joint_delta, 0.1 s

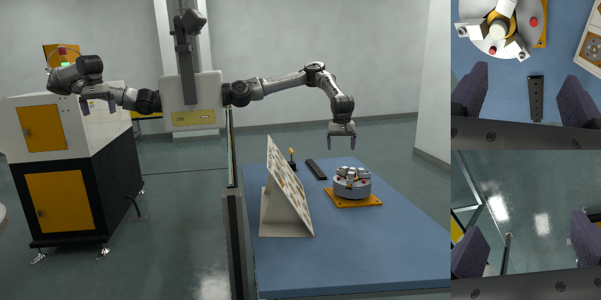R joints 145 66 -119 124 -61 98 -126, 364 -325 463, 0 0 -100, 0 -100 0, 94. L joints 44 105 -62 104 96 -71 -13, 313 631 226, 0 0 -100, -24 -97 0, 80. Torso joints 404. Base. Camera 1522 202 628, -95 -4 -30, -2 100 -9

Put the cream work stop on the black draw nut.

done
